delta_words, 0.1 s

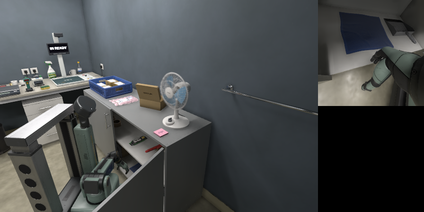R -376 1279 1317, -30 94 14, 95 31 -4, 80, tips 15 -1 124, 21 94 125, 4 95 125, -12 95 122. Camera 1479, 0 40 92, 100 0 0

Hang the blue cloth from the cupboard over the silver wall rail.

R right 55 down 34 away 23 cw 8 tipright 9 open 1t500500500m500500500r500500500
